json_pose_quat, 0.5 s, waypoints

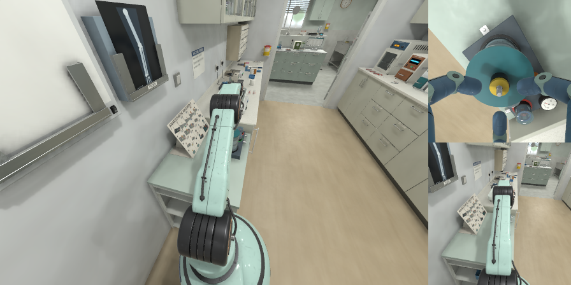R -136 -663 229, 0 2 -100, 19 -98 -2, 45, tips 0 -31 133, 26 15 133, -26 15 133. Base. Head -89 41. Camera -30 125 775, 1 -75 -66, -100 -2 0
{"arm": {"position": [-0.136, -0.663, 0.229], "rotation": [0.008, -0.996, -0.094, -0.002], "gripper": 0.045, "thumb": [0.000, -0.031, 0.133], "index": [0.026, 0.015, 0.133], "middle": [-0.026, 0.015, 0.133]}, "base": [0.000, 0.000, 0.000], "head": [-1.555, 0.716]}

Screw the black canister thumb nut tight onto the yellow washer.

{"arm": {"position": [-0.047, -0.586, 0.226], "rotation": [0.009, -0.989, -0.148, -0.001], "gripper": 0.046}, "head": [-1.553, 0.716]}
